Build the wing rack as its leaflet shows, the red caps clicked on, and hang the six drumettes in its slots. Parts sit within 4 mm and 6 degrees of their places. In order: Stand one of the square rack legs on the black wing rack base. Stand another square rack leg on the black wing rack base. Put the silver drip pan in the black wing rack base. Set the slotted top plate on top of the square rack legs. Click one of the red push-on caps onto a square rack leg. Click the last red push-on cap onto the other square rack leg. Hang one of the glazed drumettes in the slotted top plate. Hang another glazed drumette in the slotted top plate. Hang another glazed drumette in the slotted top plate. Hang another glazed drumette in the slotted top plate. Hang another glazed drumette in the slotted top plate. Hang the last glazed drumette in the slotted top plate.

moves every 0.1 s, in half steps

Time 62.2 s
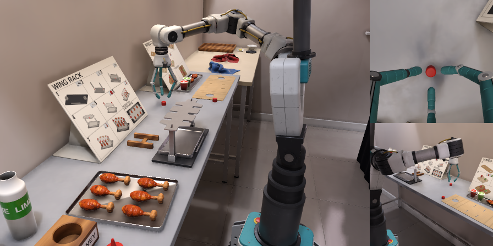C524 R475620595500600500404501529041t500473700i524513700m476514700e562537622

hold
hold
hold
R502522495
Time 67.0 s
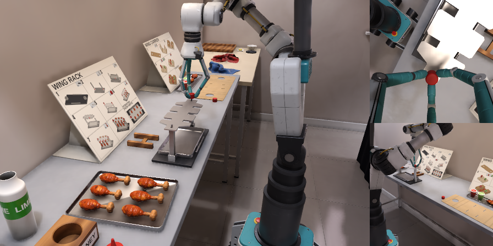C524 R507594521500600500404500529018t500485698i514508699m487508699e554509598

hold
hold
hold
R501504497t500515495i477487490m523486489
R501510497t500516495i476486489m524486488e501502502
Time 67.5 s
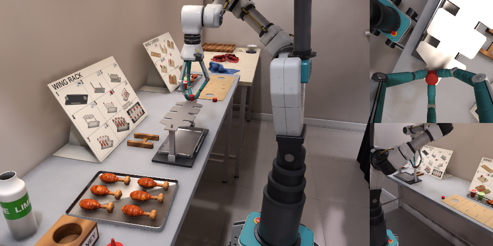C524 R507595521500600500404500529018t500485698i514508699m487508699e553509599

R501516497
R501518497
hold
hold
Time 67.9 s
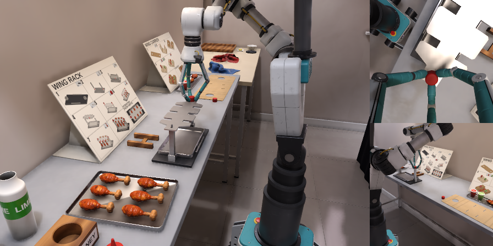C524 R507597521500600500404500529017t500485699i514507699m487508698e553509599

hold
R501504496
R502498495
R502492495
R503488497
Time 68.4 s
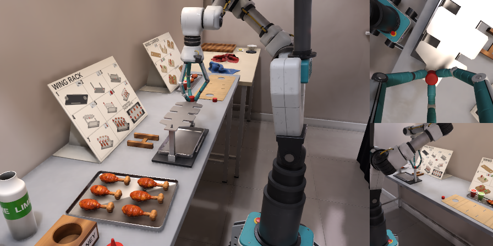C524 R507597521500600500404500529017t500485699i514507699m487508698e553509598

hold
R501490497
hold
Rt500517494i475488490m523486490
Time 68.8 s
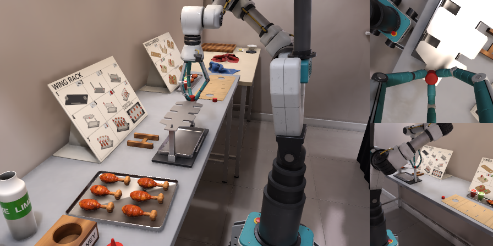C524 R507596521500600500404500529017t500485699i514507699m487508698e553509598

hold
hold
R501498497t500526489i465481482m534480482
R501500497t500523491i470483485m530482485
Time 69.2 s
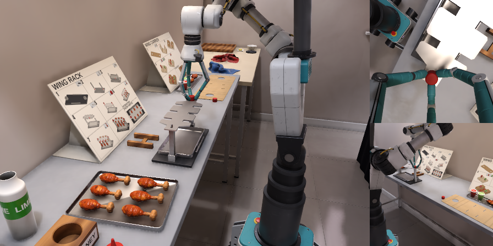C524 R507596521500600500404500529017t500486698i513508699m487508699e553509598

R501502497t500507497i489494496m510494496
R501502497t500499500i501500500m499500500
Rt500498500m499501500
Rt500498500i501501500m498501500
Rt500498500i501501500
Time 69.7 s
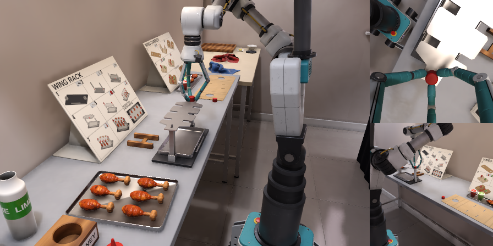C524 R507596521500600500404500529023t500482699i516509699m485509699e553509598

R501496497t500495501i505503500m495502500
R501480497t500491501i508504500m493504500
R504462505m493504500
R519454542
